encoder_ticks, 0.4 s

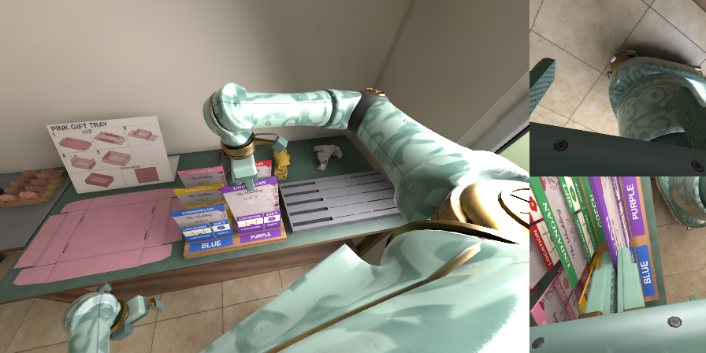R joints 85 40 -78 119 134 -131 57, 385 -165 1074, -3 -10 -99, -93 37 -1, 3. L joints 1 6 -2 95 41 -111 38, 346 264 736, 0 0 -100, 0 -100 0, 110. Torso joints 399. Base. Head -32 48. Camera 113 -42 1435, 57 -35 -74, -53 -85 0
3010,2499,1156,3399,3574,558,2702,3,2058,2111,2030,3125,2519,787,2480,110,399,0,0,2048,1684,2594

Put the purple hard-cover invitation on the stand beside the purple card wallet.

2923,2530,1194,3424,3482,593,2656,0,2057,2111,2030,3127,2519,785,2481,110,399,0,0,2048,1684,2594
